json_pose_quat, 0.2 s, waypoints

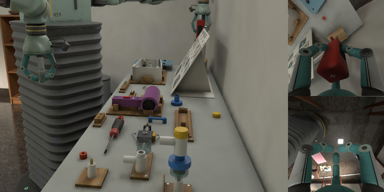R 405 -279 149, 0 0 -100, 16 -99 0, 13, tips 0 -15 133, 13 7 132, -13 8 133. L 298 761 243, -2 -2 -100, -42 91 -1, 41, tips 0 26 145, 28 -16 146, -24 -14 145. Base. Camera 1286 -687 396, -67 67 -31, 70 71 1
{"right": {"position": [0.405, -0.279, 0.149], "rotation": [0.000, 0.997, 0.078, 0.000], "gripper": 0.013, "thumb": [0.000, -0.015, 0.133], "index": [0.013, 0.007, 0.132], "middle": [-0.013, 0.008, 0.133]}, "left": {"position": [0.298, 0.761, 0.243], "rotation": [0.010, 0.215, -0.976, 0.007], "gripper": 0.041, "thumb": [0.000, 0.026, 0.145], "index": [0.028, -0.016, 0.146], "middle": [-0.024, -0.014, 0.145]}, "base": [0.000, 0.000, 0.000]}

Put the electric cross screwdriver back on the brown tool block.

{"right": {"position": [0.403, -0.280, 0.149], "rotation": [-0.001, 0.997, 0.077, 0.003], "thumb": [0.000, -0.014, 0.132], "index": [0.012, 0.007, 0.132]}, "left": {"position": [0.303, 0.763, 0.243], "rotation": [0.008, 0.220, -0.976, 0.003], "gripper": 0.027, "thumb": [0.001, 0.015, 0.141], "index": [-0.007, -0.003, 0.128], "middle": [0.003, -0.009, 0.133]}}
